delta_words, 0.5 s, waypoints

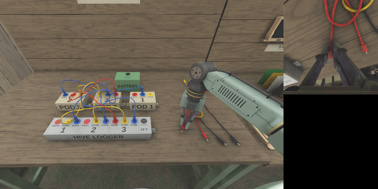R 198 465 353, -8 99 -15, 89 0 -46, 11. Base. Head 0 40. Camera 501, 0 64 76, 100 0 0

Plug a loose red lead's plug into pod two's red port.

R right 23 up 181 away 42 tipaway 21 tipright 12 close 11
